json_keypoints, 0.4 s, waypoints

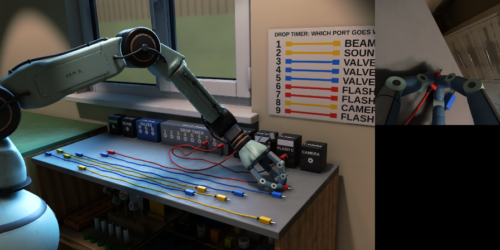R 541 -428 20, 4 -76 -64, -85 -37 38, 4, tips 0 -13 145, 4 2 141, -10 8 146. Base. Camera -403 -844 484, 76 60 -27, 61 -79 -6
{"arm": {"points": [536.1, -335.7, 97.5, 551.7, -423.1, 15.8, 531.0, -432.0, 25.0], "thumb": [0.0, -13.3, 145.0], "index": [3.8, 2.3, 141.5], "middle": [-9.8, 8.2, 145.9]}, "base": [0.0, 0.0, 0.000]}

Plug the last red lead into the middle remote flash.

{"arm": {"points": [531.5, -318.2, 129.3, 558.0, -404.2, 49.3, 542.2, -413.8, 56.9], "thumb": [0.0, -2.8, 139.8], "index": [0.8, 0.2, 140.5], "middle": [2.6, -5.4, 135.9]}}
